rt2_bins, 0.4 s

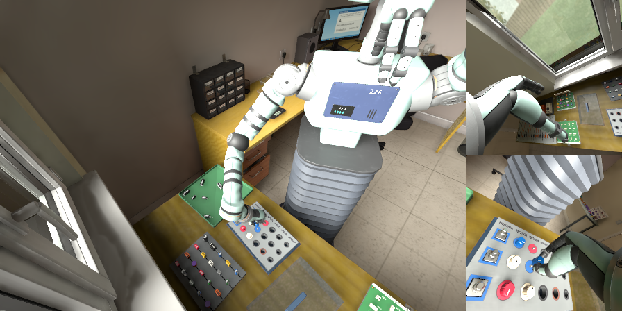R 355 -263 67, 0 -1 -100, -50 86 0, 5, tips 13 27 105, 13 54 105, 5 37 56. L 400 -79 740, 0 0 -100, -100 0 0, 81, tips 13 10 103, 18 -89 104, 3 -90 105. Base. Camera 777 -187 875, -67 -25 -70, -30 95 -5

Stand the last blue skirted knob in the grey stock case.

0 130 131 114 128 128 128 255 128 128 128 128 128 128 128 128 128 128 128 128 128 128 128 0 128 128 128 128 128 128 128 128 128 128 128 128
